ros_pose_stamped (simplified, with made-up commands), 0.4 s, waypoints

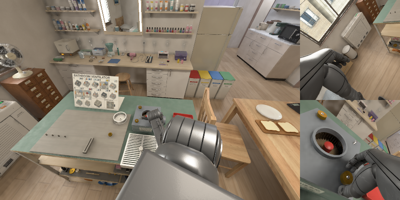R 284 -528 105, -1 0 -100, 20 -98 -1, 39, tips 13 14 104, 20 65 106, 5 64 105, -8 34 55, -18 33 50. L 383 415 421, 0 0 -100, -100 0 0, 81, tips 13 10 103, 18 -89 104, 3 -90 105, -11 -90 102, -24 -88 86. Base. Head -62 42. Camera 90 -73 757, 34 -66 -67, -89 -46 0
right_pose: {position: {x: 0.2836, y: -0.5284, z: 0.1054}, orientation: {x: -0.995, y: -0.098, z: 0.003, w: 0.003}}
right_gripper: {position: 0.0386}
right_thumb: {thumb_x: 0.0127, thumb_y: 0.0135, thumb_z: 0.1045}
right_index: {index_x: 0.0202, index_y: 0.0649, index_z: 0.1056}
right_middle: {middle_x: 0.0050, middle_y: 0.0645, middle_z: 0.1051}
right_ring: {ring_x: -0.0083, ring_y: 0.0338, ring_z: 0.0553}
right_little: {little_x: -0.0176, little_y: 0.0332, little_z: 0.0500}
left_pose: {position: {x: 0.3834, y: 0.4153, z: 0.4205}, orientation: {x: 0.707, y: -0.708, z: 0.000, w: 0.001}}
left_gripper: {position: 0.0806}
left_thumb: {thumb_x: 0.0126, thumb_y: 0.0104, thumb_z: 0.1033}
left_index: {index_x: 0.0177, index_y: -0.0890, index_z: 0.1043}
left_middle: {middle_x: 0.0033, middle_y: -0.0895, middle_z: 0.1052}
left_ring: {ring_x: -0.0106, ring_y: -0.0901, ring_z: 0.1021}
left_little: {little_x: -0.0237, little_y: -0.0879, little_z: 0.0857}
base: {forward: 0.0000, left: 0.0000, turn_left: 0.000}
head: {pan: -1.089, tilt: 0.732}

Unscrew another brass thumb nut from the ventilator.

right_pose: {position: {x: 0.2834, y: -0.5282, z: 0.1043}, orientation: {x: -0.995, y: -0.098, z: 0.000, w: -0.001}}
right_gripper: {position: 0.0320}
right_thumb: {thumb_x: 0.0126, thumb_y: 0.0185, thumb_z: 0.1045}
right_index: {index_x: 0.0202, index_y: 0.0589, index_z: 0.1056}
right_middle: {middle_x: 0.0050, middle_y: 0.0595, middle_z: 0.1051}
right_ring: {ring_x: -0.0084, ring_y: 0.0338, ring_z: 0.0549}
right_little: {little_x: -0.0173, little_y: 0.0333, little_z: 0.0501}
left_pose: {position: {x: 0.3840, y: 0.4153, z: 0.4203}, orientation: {x: 0.707, y: -0.708, z: 0.000, w: 0.000}}
base: {forward: 0.0000, left: -0.0001, turn_left: -0.001}
head: {pan: -1.087, tilt: 0.732}
